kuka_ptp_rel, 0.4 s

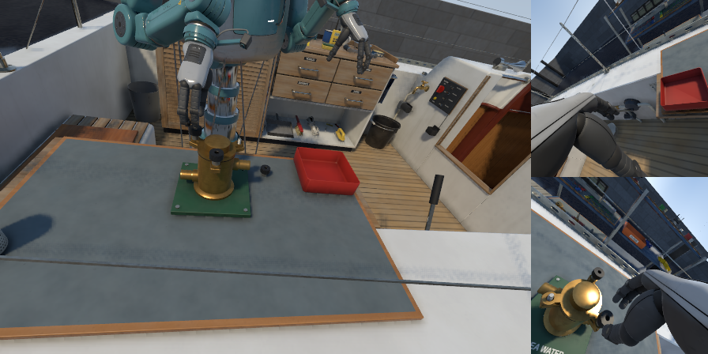R joints -13 12 3 136 -19 -98 52, 315 -357 201, 0 -1 -100, 56 -83 0, 38, tips 15 20 124, 24 74 125, 6 73 125. L joints 6 7 -15 143 -4 -107 15, 369 179 285, 0 0 -100, -100 0 0, 96, tips 15 12 123, 21 -106 124, 4 -106 125. Torso joints 375. Base. Camera 720 -654 464, -43 65 -63, 73 66 19

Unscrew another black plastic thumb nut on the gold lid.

R: PTP_REL {A1 -1.78, A2 -0.08, A3 -0.57, A4 -3.37, A5 -0.44, A6 4.62, A7 2.32}
R: GRIP(24.9)
R: SET_thumb({thumb_x 0.4, thumb_y 10.6, thumb_z -1.0})
R: SET_index({index_x -1.0, index_y -5.5, index_z 0.1})
R: SET_middle({middle_x 0.0, middle_y -5.9, middle_z -0.1})
L: PTP_REL {A1 0.05, A2 -0.01, A3 0.01, A4 0.03, A5 0.01, A6 -0.07, A7 -0.01}
